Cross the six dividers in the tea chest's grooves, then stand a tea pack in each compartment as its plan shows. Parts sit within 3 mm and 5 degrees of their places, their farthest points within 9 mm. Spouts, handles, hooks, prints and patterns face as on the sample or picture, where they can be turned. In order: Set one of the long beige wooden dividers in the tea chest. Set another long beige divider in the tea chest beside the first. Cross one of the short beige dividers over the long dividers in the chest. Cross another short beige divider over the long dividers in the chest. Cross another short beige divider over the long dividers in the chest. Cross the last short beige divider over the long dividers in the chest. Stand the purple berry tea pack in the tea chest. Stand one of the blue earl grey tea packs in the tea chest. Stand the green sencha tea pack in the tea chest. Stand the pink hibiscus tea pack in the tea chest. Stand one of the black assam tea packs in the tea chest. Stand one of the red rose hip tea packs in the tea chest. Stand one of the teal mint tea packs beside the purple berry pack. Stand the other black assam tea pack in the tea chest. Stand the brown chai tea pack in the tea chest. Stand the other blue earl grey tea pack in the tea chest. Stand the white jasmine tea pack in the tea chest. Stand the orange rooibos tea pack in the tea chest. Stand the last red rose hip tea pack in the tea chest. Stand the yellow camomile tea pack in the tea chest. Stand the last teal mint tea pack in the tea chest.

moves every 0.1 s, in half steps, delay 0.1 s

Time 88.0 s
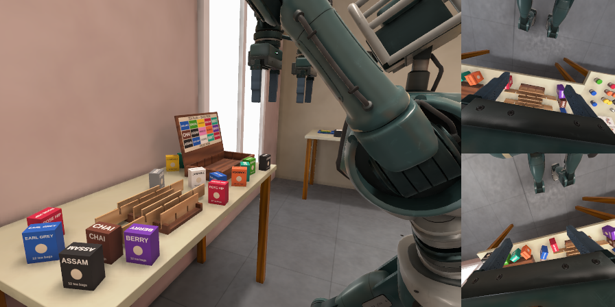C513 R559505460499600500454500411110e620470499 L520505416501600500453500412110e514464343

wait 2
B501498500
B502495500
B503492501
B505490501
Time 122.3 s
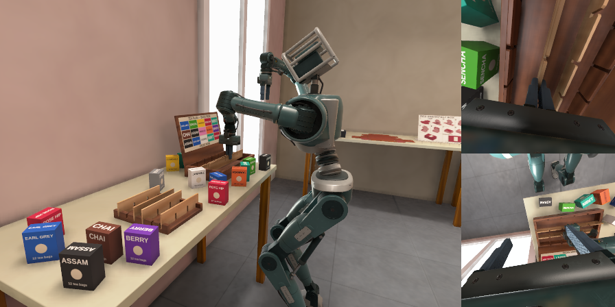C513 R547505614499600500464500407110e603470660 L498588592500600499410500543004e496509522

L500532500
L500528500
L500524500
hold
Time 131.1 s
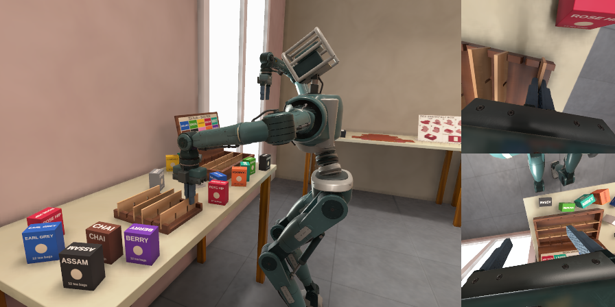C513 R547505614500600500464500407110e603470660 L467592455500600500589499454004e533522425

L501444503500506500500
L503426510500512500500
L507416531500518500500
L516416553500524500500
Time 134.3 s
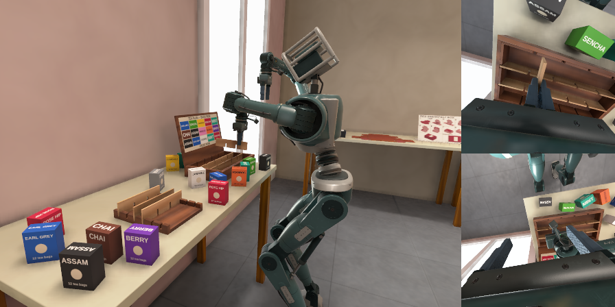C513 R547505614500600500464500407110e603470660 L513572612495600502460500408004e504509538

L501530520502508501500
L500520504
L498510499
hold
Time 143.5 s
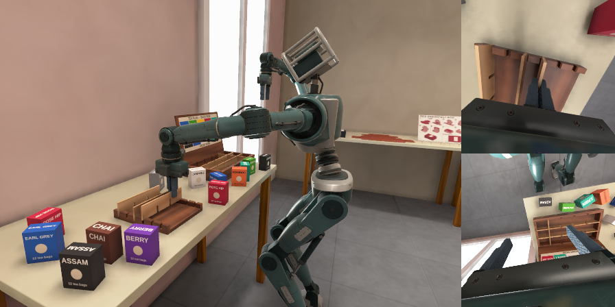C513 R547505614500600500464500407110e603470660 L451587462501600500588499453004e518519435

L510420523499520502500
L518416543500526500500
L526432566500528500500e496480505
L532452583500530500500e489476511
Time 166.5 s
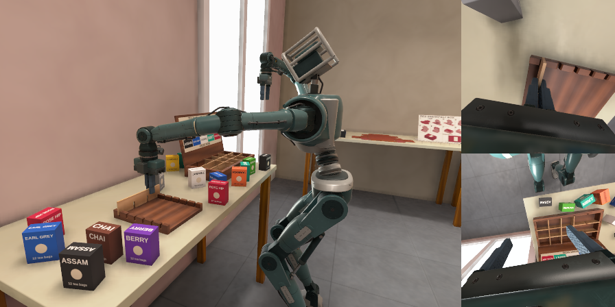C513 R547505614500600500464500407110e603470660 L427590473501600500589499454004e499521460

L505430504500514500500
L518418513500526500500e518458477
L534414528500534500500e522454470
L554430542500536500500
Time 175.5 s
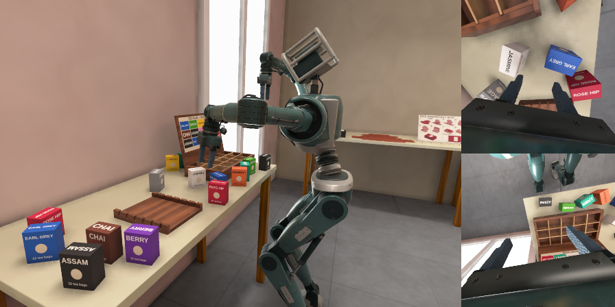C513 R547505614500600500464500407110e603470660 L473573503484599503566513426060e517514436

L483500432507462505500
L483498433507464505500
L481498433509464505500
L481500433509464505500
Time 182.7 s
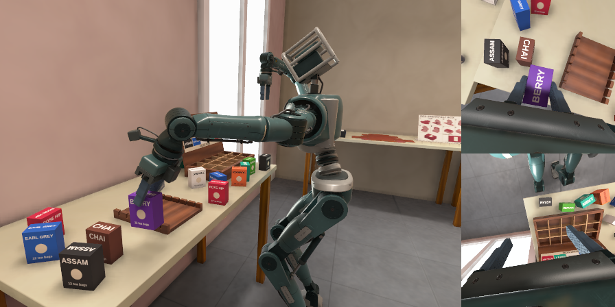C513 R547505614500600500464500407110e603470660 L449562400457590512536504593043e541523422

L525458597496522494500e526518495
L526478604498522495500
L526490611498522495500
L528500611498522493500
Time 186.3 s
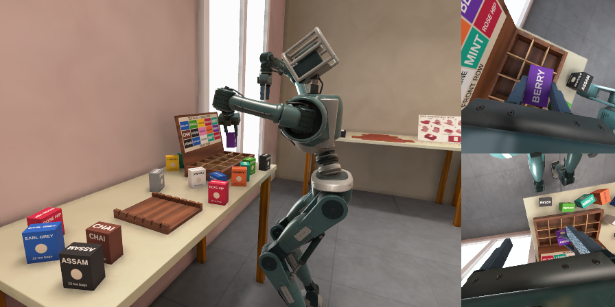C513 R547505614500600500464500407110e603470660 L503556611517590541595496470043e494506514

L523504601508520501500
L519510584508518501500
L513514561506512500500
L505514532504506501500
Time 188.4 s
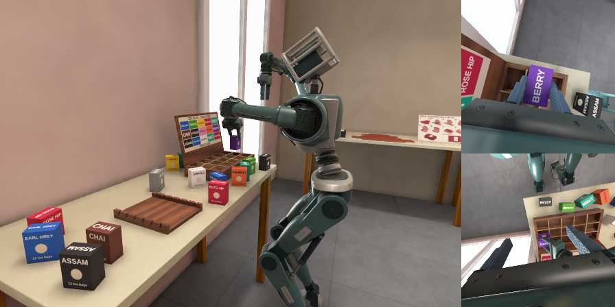C513 R547505614500600500464500407110e603470660 L507568630521587545590500457043e499518531

L499576502
L500554500
L500530500
L500514500
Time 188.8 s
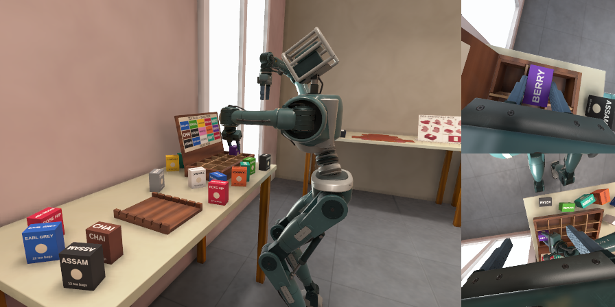C513 R547505614500600500464500407110e603470660 L507582630521587545590500457043e499525531

hold
hold
hold
L500500500
L500502500500500500508
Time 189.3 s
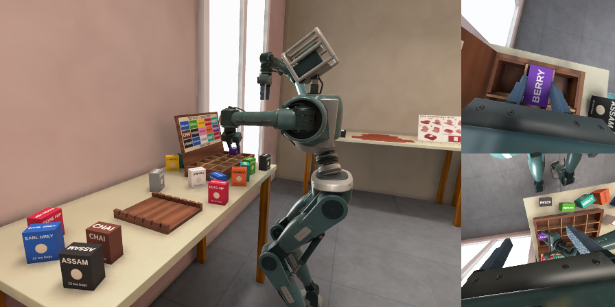C513 R547505614500600500464500407110e603470660 L507583630521587545590501457043e499525531

hold
L500502500
hold
L500496500
L500472500e498476499
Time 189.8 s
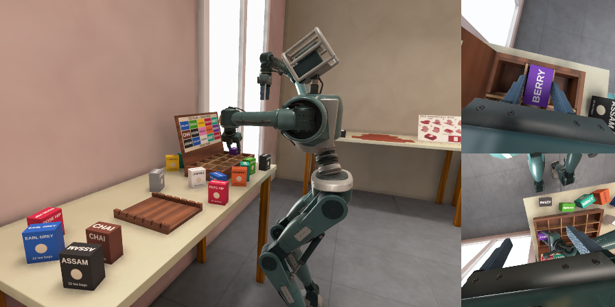C513 R547505614500600500464500407110e603470660 L507584630521587545590501457051e499525531

L500448494500498500500
L496444466494492498500
L490454436489486496509
L484472413487480495500
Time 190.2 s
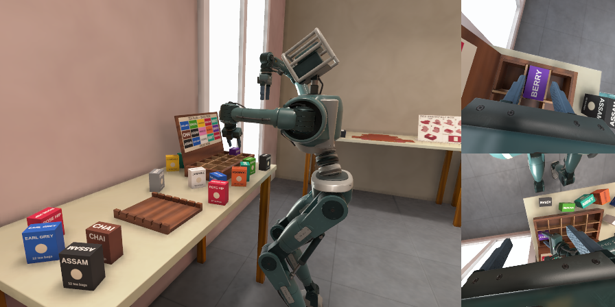C513 R547505614500600500464500407110e603470660 L506574625520588544592499460051e497516525

L484490397485478494500
L483498393483478494500
L483500393483478494500
L483502393482476495500
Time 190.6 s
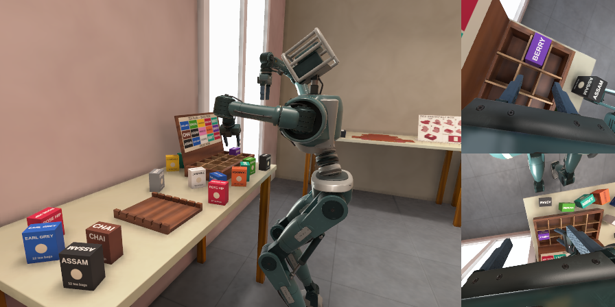C513 R547505614500600500464500407110e603470660 L502571604517591537597492476060e492510507

L483504393482476495500
L481504392484476498500
L482504390484476498500e506478417
L481502392484476498500e512476419
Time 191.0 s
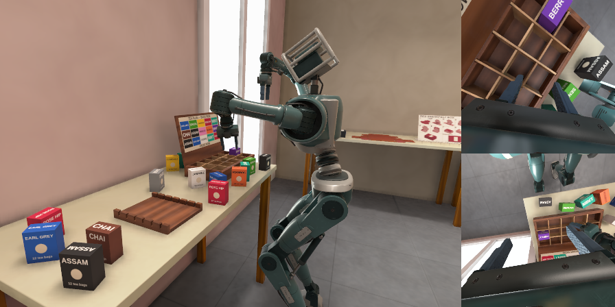C513 R547505614500600500464500407110e603470660 L498572581512595529599488496060e492506489

L483502395484476498500
L481502392485476499500
L481500392485476499500
L481500392485474501500
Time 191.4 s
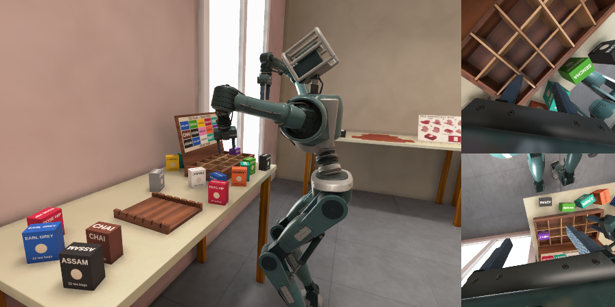C513 R547505614500600500464500407110e603470660 L495572558509597521598488515060e496504471

L483500395485474501500
L483502395487476501500e538500424
L483502393487476501500e543500428
L483502393486476503500
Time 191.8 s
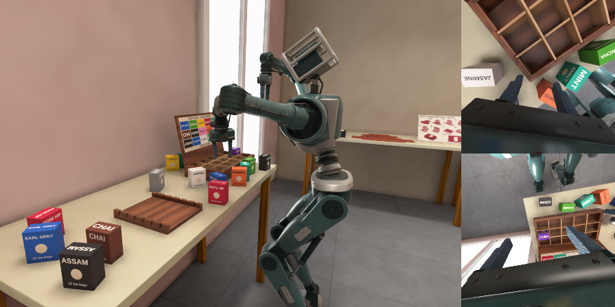C513 R547505614500600500464500407110e603470660 L491572535505599513594491534060e504504454

L481504392486474503500
L482508397488474504500
L485514406488476504500
L489522434490484503500
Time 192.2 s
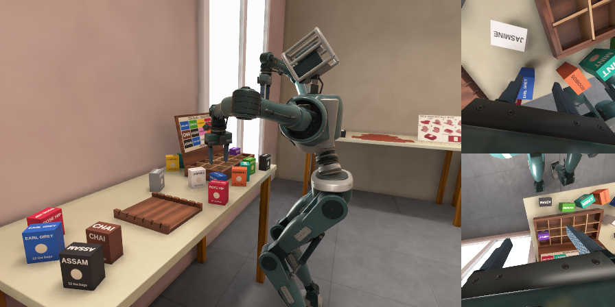C513 R547505614500600500464500407110e603470660 L487573512501600504585497552060e514509440

L493526463495490502500
L496520483
L500510496
L500502500498500499500
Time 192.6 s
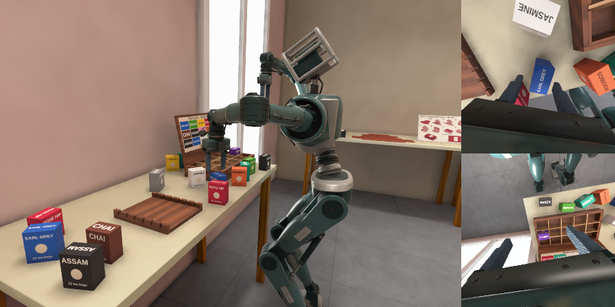C513 R547505614500600500464500407110e603470660 L486578505499600501582500557060e517511437

hold
hold
hold
L507506503
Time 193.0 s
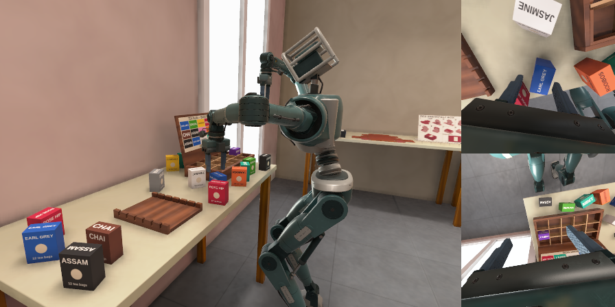C513 R547505614500600500464500407110e603470660 L486578505500600500582500558060e516511438

L516510504
L514516503498500499500
L507520503
L502526501
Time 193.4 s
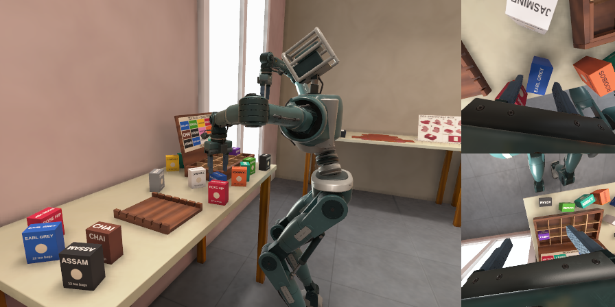C513 R547505614500600500464500407110e603470660 L488581506500600499582501557060e516512438

L500528500
L498528499e493502506
L500526500e497498503
L500516500
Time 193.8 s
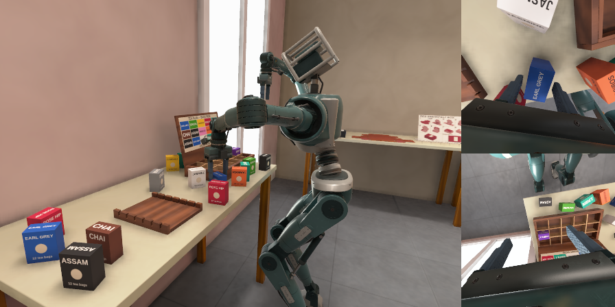C513 R547505614500600500464500407110e603470660 L488587505500600499582500557060e515512439

hold
hold
L500500500500502500482
hold
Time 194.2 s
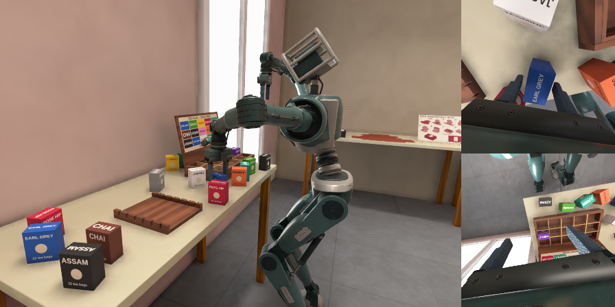C513 R547505614500600500464500407110e603470660 L488588506500600499582500557058e515512439

L500500500500500500500
hold
hold
hold
L500476500500504500500
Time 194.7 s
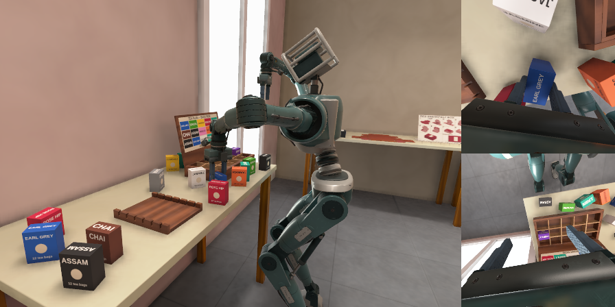C513 R547505614500600500464500407110e603470660 L488588506500600499582500557043e515512439

L501450503500508500500
L502426507500520500500
L502416516500530500500
L503414531500536500500
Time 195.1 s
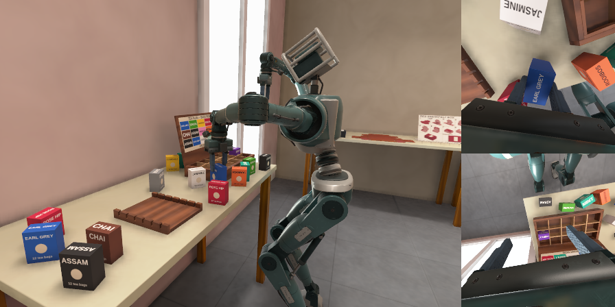C513 R547505614500600500464500407110e603470660 L488573507500600500589500545043e516509439

L505420547498536499500
L507436565498536499500e465448551
L508450578500536500500
L507466586500536500500
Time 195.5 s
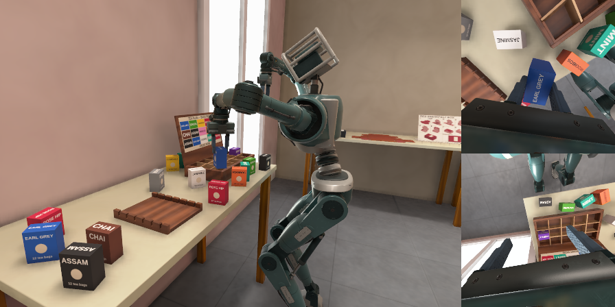C513 R547505614499600500464500407110e603470660 L490559520499600499598501520043e509500449

L508480591500536500500
L508490595500536500500
L510498596501536498500
L510502596501536498500e467484590
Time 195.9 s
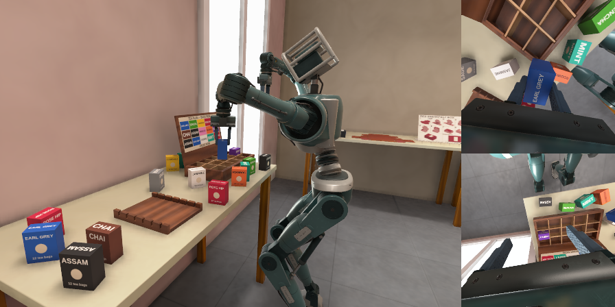C513 R547505614500600500464500407110e603470660 L492556540500600499600500493043e501495467

L508502595500536500500e473486592
L508504595500536500500e477494592
L509508589502534501500e484502586
L508512574502528501500
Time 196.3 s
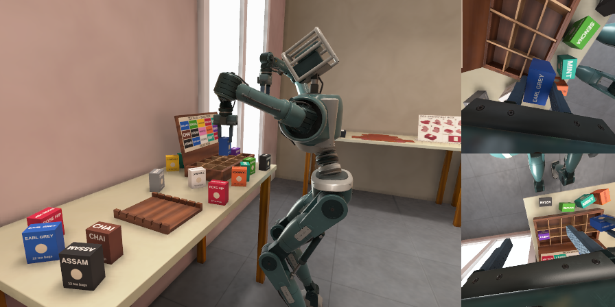C513 R547505614500600500464500407110e603470660 L494557560500600499594500466043e496493487

L505512553502522501500
L502514529
L499514508500504500500
L497510501
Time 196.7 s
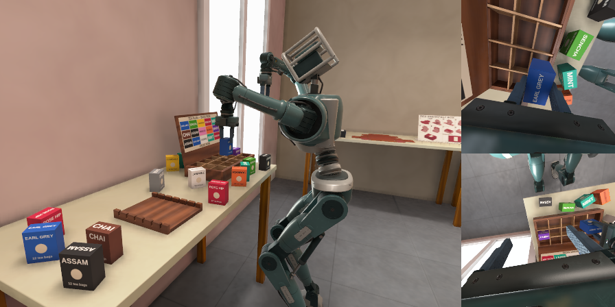C513 R547505614500600500464500407110e603470660 L494560568500600499590500457043e495495494

hold
hold
L501500498
hold
hold
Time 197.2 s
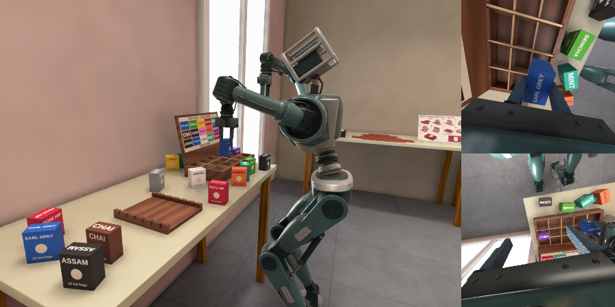C513 R547505614500600500464500407110e603470660 L494561568500600499590500457043e495495494

L504526500502500501500
L508556501503500499500
L506582500
L502590501
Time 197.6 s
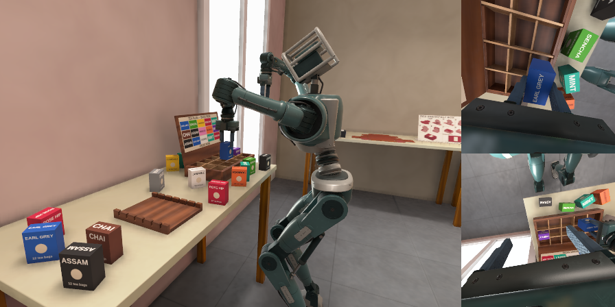C513 R547505614500600500464500407110e603470660 L495569568500600500590500457043e493500495

L502578501502500501500
L500556500e495520507
L500530500
L500510500
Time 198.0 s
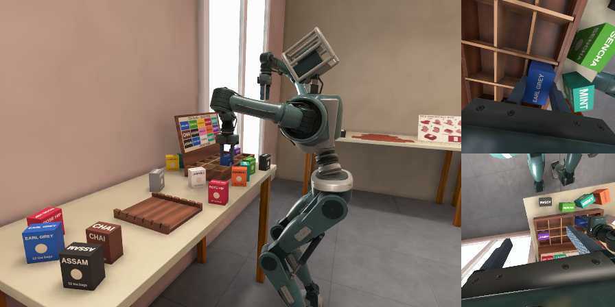C513 R547505614500600500464500407110e603470660 L496584568500600501590500457043e492506497

L500502500
hold
hold
L500502500
L500504500500502500508
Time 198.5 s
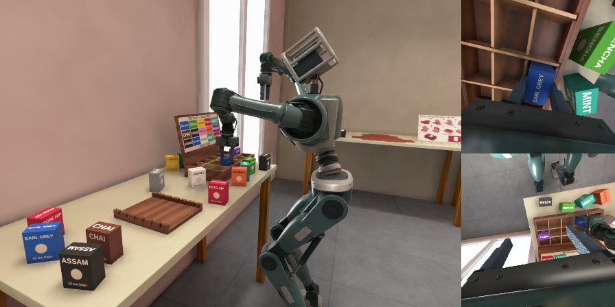C513 R547505614500600500464500407110e603470660 L496584568500600501590500457043e492506497

hold
L500502500500500500500
hold
L500496500
L500474500
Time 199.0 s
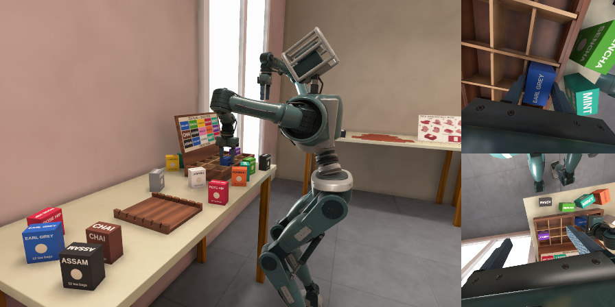C513 R547505614500600500464500407110e603470660 L496585568500600501590500456051e492506497

L499448497
L495428485
L486422469
L474440445
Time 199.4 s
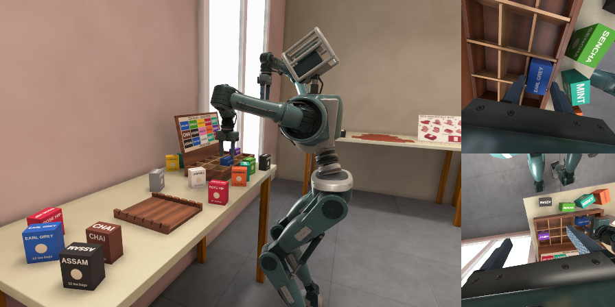C513 R547505614500600500464500407110e603470660 L495573566500600501590501456051e493500491

L463462424
L456478413
L457488411e520502420
L455496410e523506423
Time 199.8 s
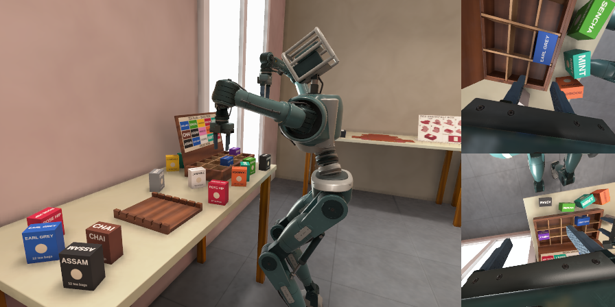C513 R547505614500600500464500407110e603470660 L487565550500600501590501456051e496499474

L455498410e526510426
L455502410
L455502410
L456504413
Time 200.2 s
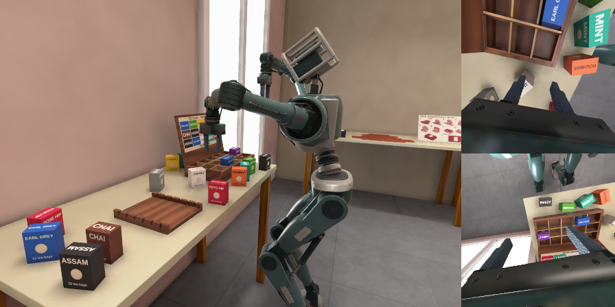C513 R547505614500600500464500407110e603470660 L477565530500600501590500456051e502503458

L460508420
L470512439
L481514461
L491510479
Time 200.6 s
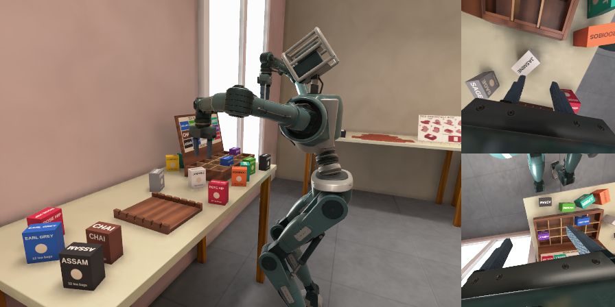C513 R547505614500600500464500407110e603470660 L469567515500600501590500456051e506506450

hold
hold
hold
hold
hold
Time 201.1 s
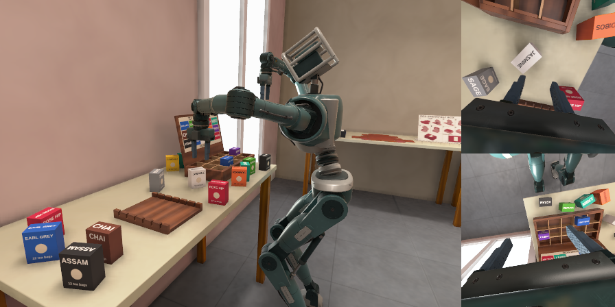C513 R547505614500600500464500407110e603470660 L469568513500600501590500456051e507507449

B499498502
B497496507
B495493512
B492490517
B490487522
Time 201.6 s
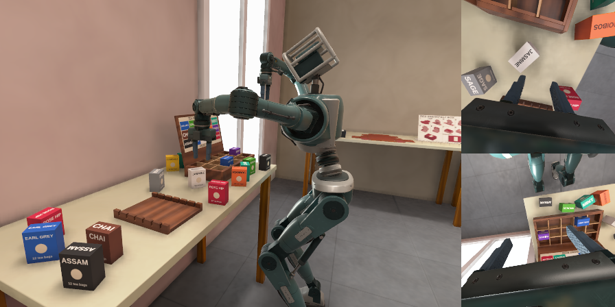C513 R547505614500600500466500406110e603470662 L472568512500600501591500459051e513507448

B488484527
B487481532
B485479536
B484476540
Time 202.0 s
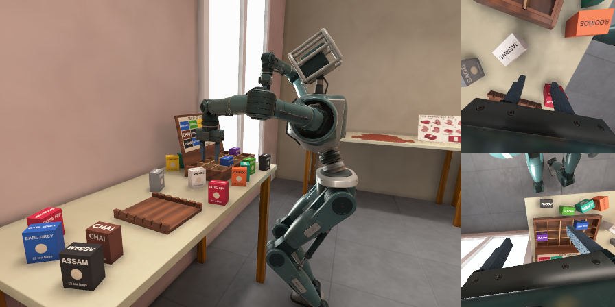C513 R549505614500600500475500403110e600470667 L482568506500600501594500467051e530507446

B482474543
B480472547
B479470551
B478467555
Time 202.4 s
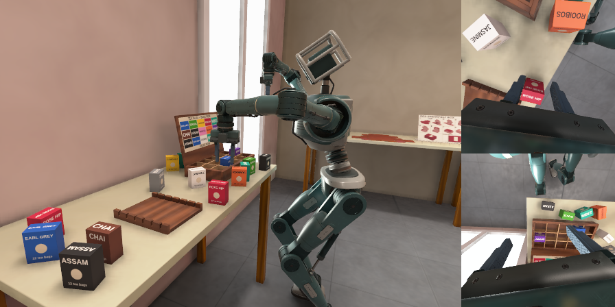C513 R551505615500600500488500401110e594470674 L500568499500600501598500479051e556507446

B477465558
B475463560
B474462562
B474461565
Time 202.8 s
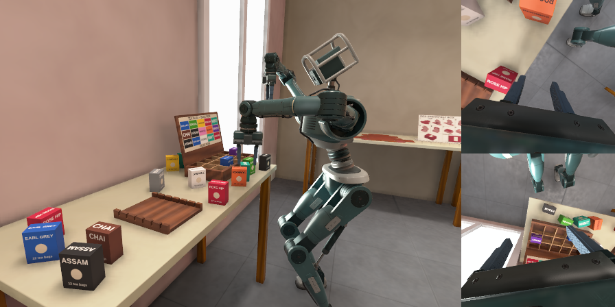C513 R554505617500600500505500400110e586470682 L524568493500600501600500497051e589507451

B474460567
B473459568
B472458569
B472458569
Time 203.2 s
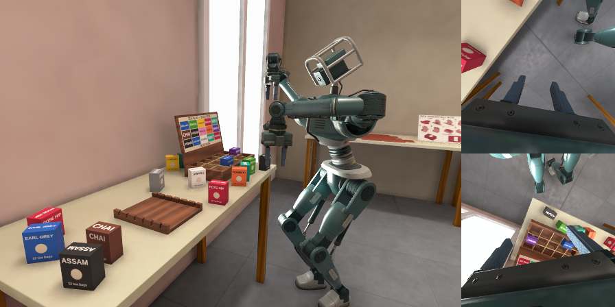C513 R557505619500600500525500403110e575470690 L552568491500600501599500517051e625507463

B472458569
B473458569
B473458569
B473459569
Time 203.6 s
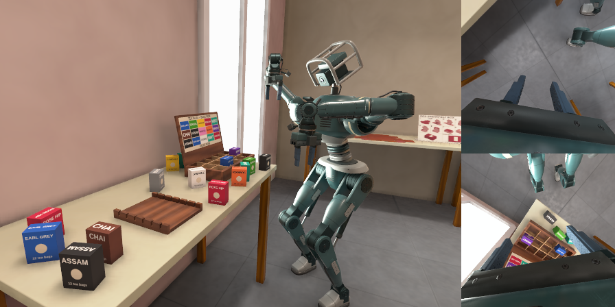C513 R559505621500600500545500411110e562470695 L581568496499600501593500537051e658507484

B473461566
B473461565
B475462562
B476463560
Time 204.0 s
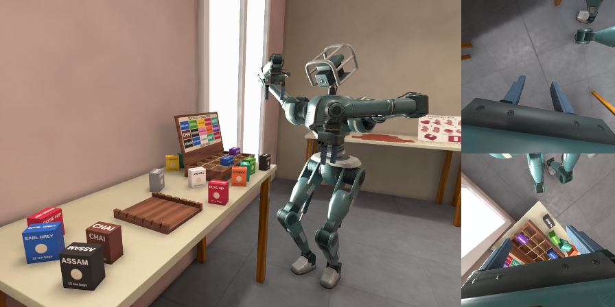C513 R562505625500600500562500421110e550470697 L608568506499600501584500555051e685507509

B476465558
B477467556
B479469552
B480471549
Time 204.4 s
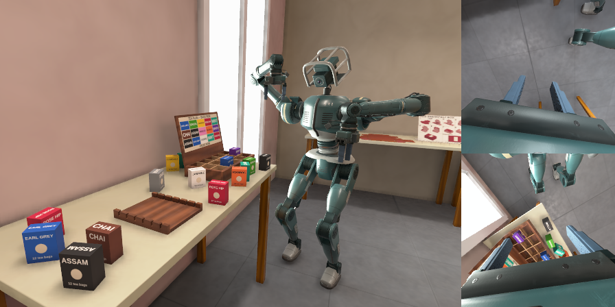C513 R563504628500600500574500433110e539470697 L629568519499600500573500568051e704507534

B482473544
B483476540
B484478537
B486481533
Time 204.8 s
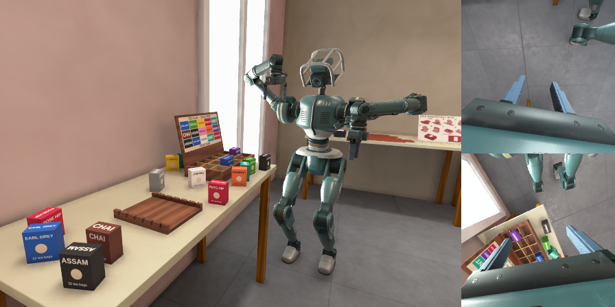C513 R563505630500600500582500443110e531470696 L642568531499600500564500577051e715507555

B489484527
B491487522
B492489518
B494492514
